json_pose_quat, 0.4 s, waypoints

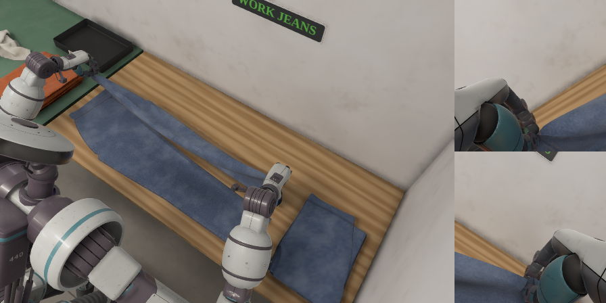R 680 -473 195, 38 0 -93, 93 0 38, 0, tips 22 55 150, 31 71 154, 6 68 153. L 680 502 172, 37 0 -93, -93 0 -37, 0, tips 23 -54 150, 32 -71 154, 6 -67 153. Base. Camera -25 -688 1348, 50 31 -81, 58 -81 4
{"right": {"position": [0.680, -0.473, 0.195], "rotation": [0.135, 0.693, 0.694, 0.136], "gripper": 0.000, "thumb": [0.022, 0.055, 0.150], "index": [0.031, 0.071, 0.154], "middle": [0.006, 0.068, 0.153]}, "left": {"position": [0.680, 0.502, 0.172], "rotation": [0.134, -0.695, 0.694, -0.133], "gripper": 0.000, "thumb": [0.023, -0.054, 0.150], "index": [0.032, -0.071, 0.154], "middle": [0.006, -0.067, 0.153]}, "base": [0.000, 0.000, 0.000]}

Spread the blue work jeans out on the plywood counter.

{"right": {"position": [0.616, -0.474, 0.179], "rotation": [0.179, 0.684, 0.685, 0.177], "thumb": [0.026, 0.079, 0.139], "index": [0.029, 0.048, 0.144], "middle": [0.006, 0.060, 0.149]}, "left": {"position": [0.635, 0.503, 0.157], "rotation": [0.175, -0.685, 0.685, -0.175], "thumb": [0.025, -0.078, 0.139], "index": [0.029, -0.049, 0.145], "middle": [0.006, -0.060, 0.149]}}
